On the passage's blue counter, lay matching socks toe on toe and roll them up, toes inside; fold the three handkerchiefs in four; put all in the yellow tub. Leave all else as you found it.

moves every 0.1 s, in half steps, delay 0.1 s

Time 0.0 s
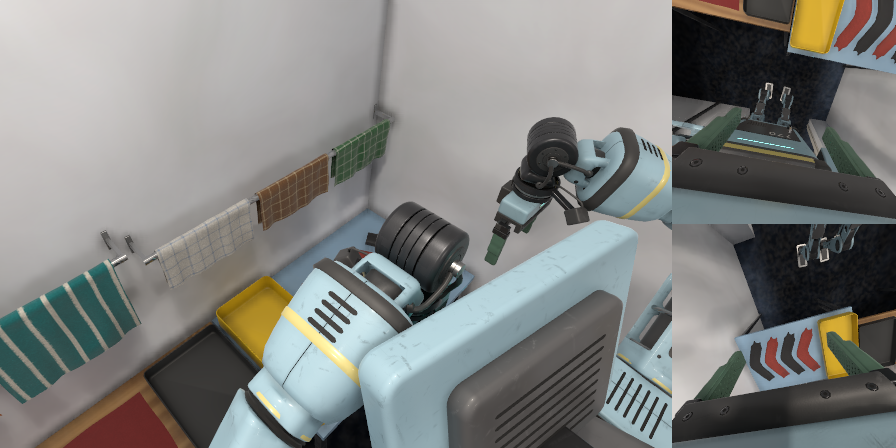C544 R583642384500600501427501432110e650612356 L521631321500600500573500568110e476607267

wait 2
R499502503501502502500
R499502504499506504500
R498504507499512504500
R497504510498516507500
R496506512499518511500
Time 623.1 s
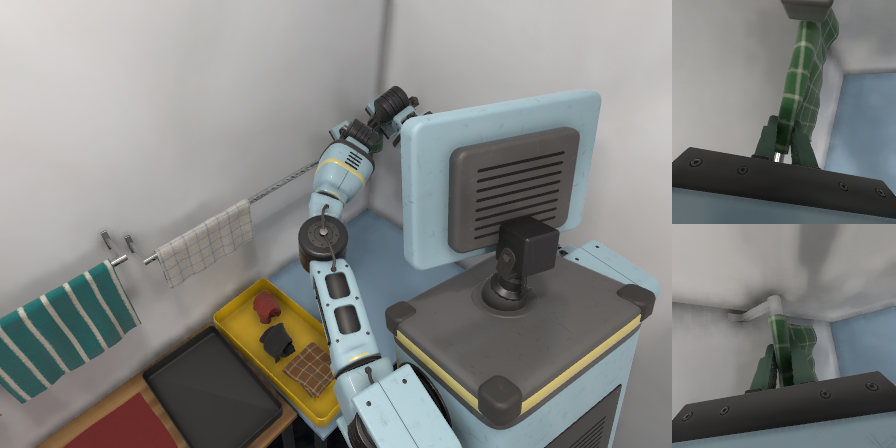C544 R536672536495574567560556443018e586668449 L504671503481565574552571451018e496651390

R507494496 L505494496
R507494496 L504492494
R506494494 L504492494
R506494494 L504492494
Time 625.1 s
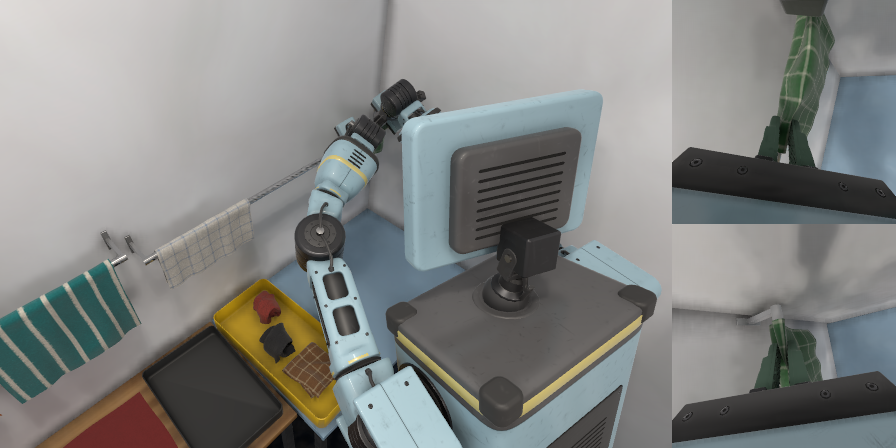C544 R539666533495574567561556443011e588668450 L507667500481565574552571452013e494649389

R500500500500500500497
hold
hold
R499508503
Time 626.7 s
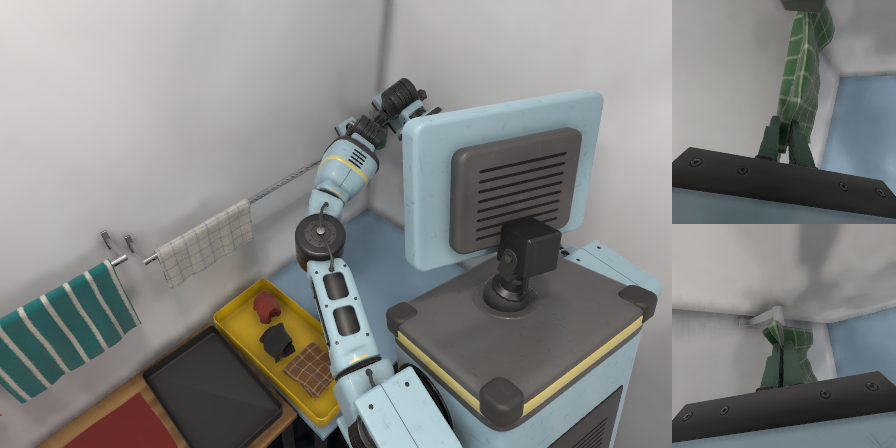C544 R540665532495574567561556443002e589668450 L508667500481565574552571452013e494649389

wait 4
R497506503500500500497 L499500503500500500497
L499500503500500500497
L500500500500500500497
R497506503500500500505 L500502500500500500505
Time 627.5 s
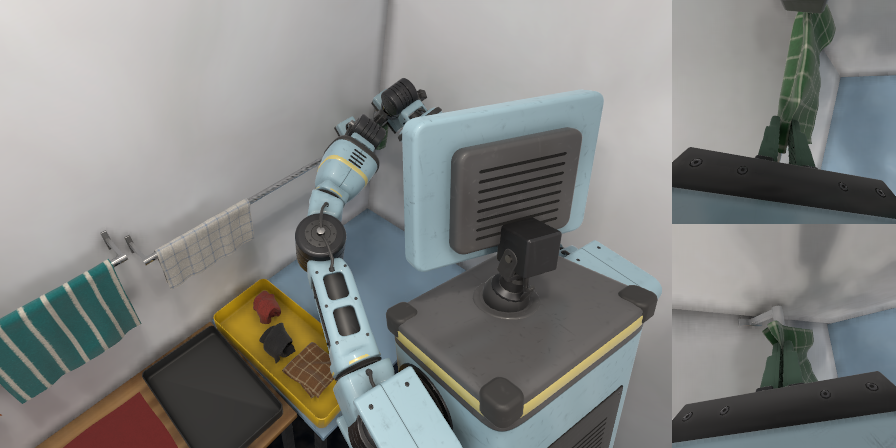C544 R540665532495574567560556443002e589668450 L508666500481565574552571452013e494649389

hold
hold
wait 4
L497502503
hold
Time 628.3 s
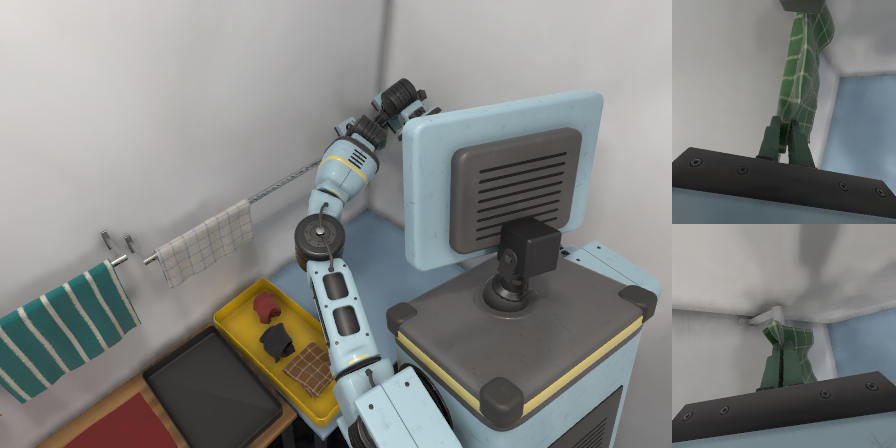C544 R540665532495574568560556443002e589668450 L508667500481565574552571452012e494649389

hold
hold
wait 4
R499490498501500504507 L501482497501500502507
R499472492504500507500 L503464490
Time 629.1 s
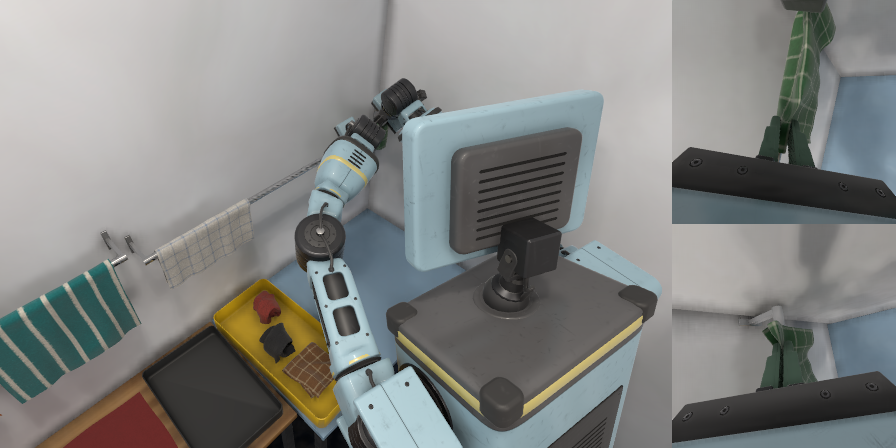C544 R540665532495574568560556443002e589668450 L507667500481565574552571452012e494649389

R502462487508500510500 L506454485503500503500e494470489
R503462484510500509500 L506458481e492472488
R503468484509500508500 L504462480501500502500e492476488
R503466484509500508500 L504464482501502502500
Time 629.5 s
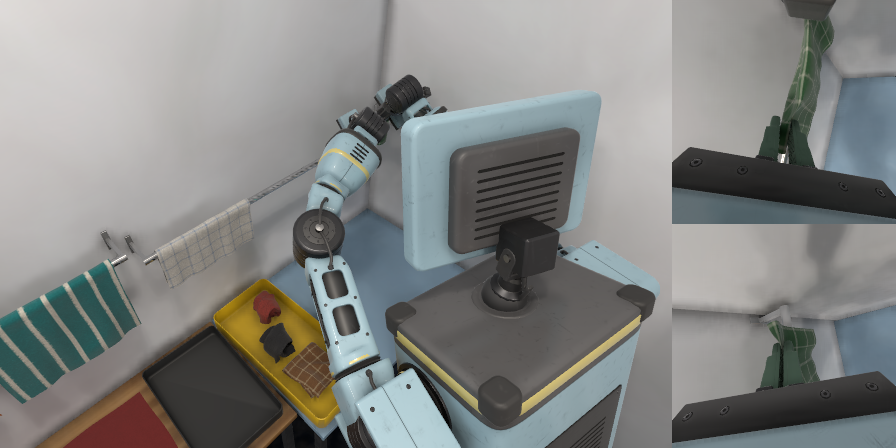C544 R540659530491570571557562446002e590669451 L508659497480563575550572453012e493644387

R502478482506500506500 L504474482501500502500
R504478482507500508500 L506478479503500501500
R504484480507500508500 L507484477503500501500
R503492478507500508500 L507490477501498502500
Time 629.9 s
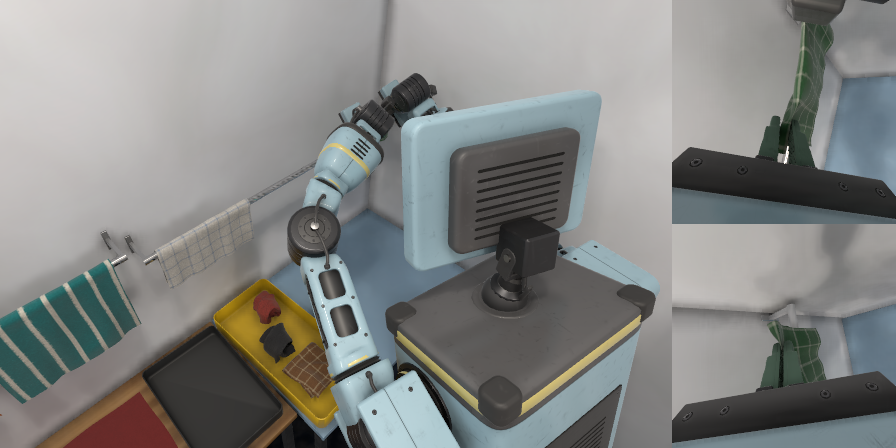C544 R541652526487565575553569450002e592672452 L509652493479562576549574453012e490640384

R503498478507498508500 L506496475501498502500
R504502475507498508500 L508500474501498502500
R507502472507498508500 L507502470501498502500
R506502468507498508500 L508502468501498502500
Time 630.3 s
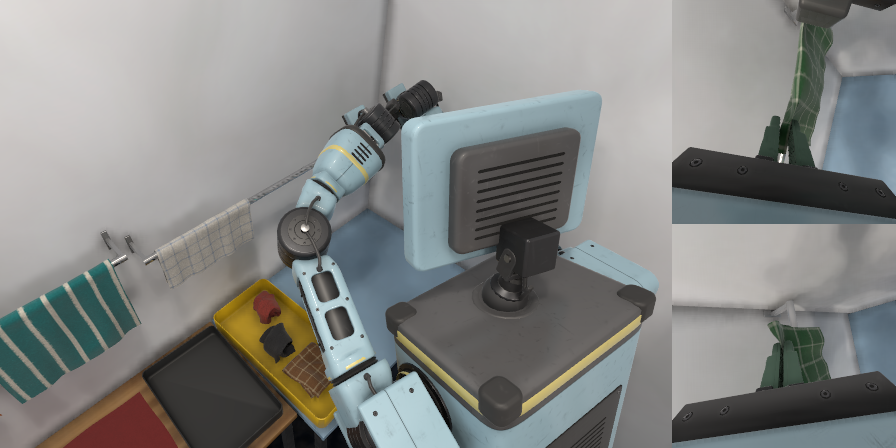C544 R542651522483560578549574454002e594678453 L511650488478561576549575455012e486638382

R506504466507498508500e506540494 L507504464503498501500
R507506466507498508500 L509504463
R507506464507498508500 L509506463501498502500
R506506466507498508500 L509508463
